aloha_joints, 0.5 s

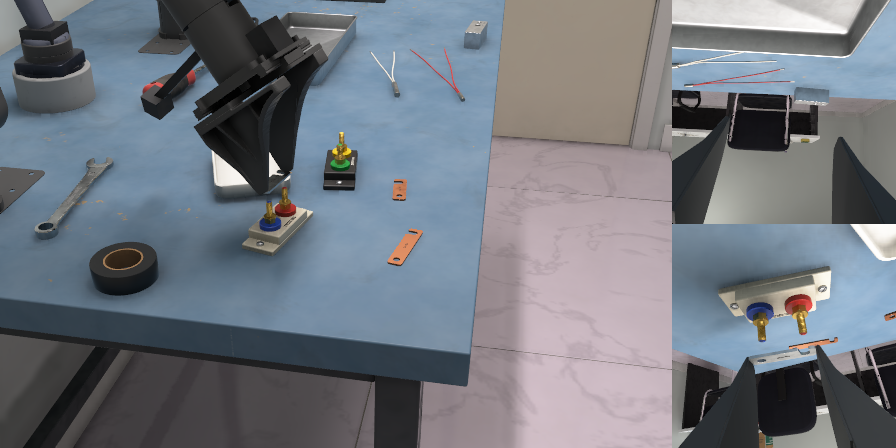R joints 8 -10 131 24 103 18, 380 -280 66, 58 -15 -80, 24 97 0, 45. L joints 3 -48 145 34 90 -8, 292 292 121, 76 -5 -65, 15 98 10, 75. Camera 582 -931 410, -18 84 -51, 98 20 -1
[0.056, -0.840, 2.527, 0.588, 1.566, -0.139, 1.00, 0.144, -0.170, 2.286, 0.423, 1.802, 0.316, 0.59]

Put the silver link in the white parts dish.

[0.057, -0.840, 2.527, 0.588, 1.566, -0.139, 1.00, 0.270, -0.213, 2.293, 0.467, 1.850, 0.380, 0.56]
